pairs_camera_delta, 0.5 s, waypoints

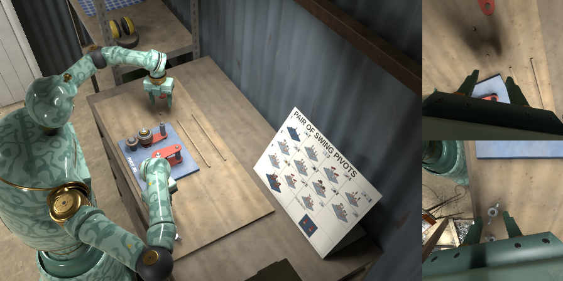R -165 228 1347, 1 66 75, 75 -50 43, 44. L -203 -155 1623, 1 66 75, 98 13 -13, 60. Base. Camera 1233, -1 -66 -75

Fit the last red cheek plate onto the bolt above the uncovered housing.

R: position x=+0 y=+0 z=+0 rotation rx=-0.1 ry=+0.0 rz=+0.0 | L: position x=-32 y=-99 z=+157 rotation rx=-0.2 ry=-23.6 rz=-26.6 | base forward=+0 left=+0 turn_left=+0.0
